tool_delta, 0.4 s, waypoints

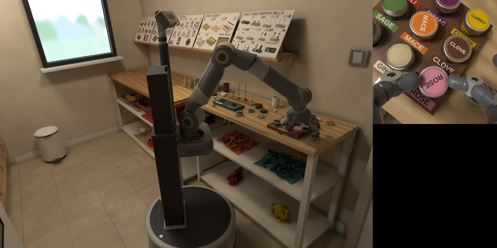R 563 628 1211, 28 82 50, 92 -8 -37, 37, tips 0 -33 158, 30 94 176, 0 27 161, -30 95 176. Base. Camera 675, -3 42 91, 100 8 0

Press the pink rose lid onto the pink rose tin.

R499501501499500500503t500497500i500501500m500502500r500501500 B500500500
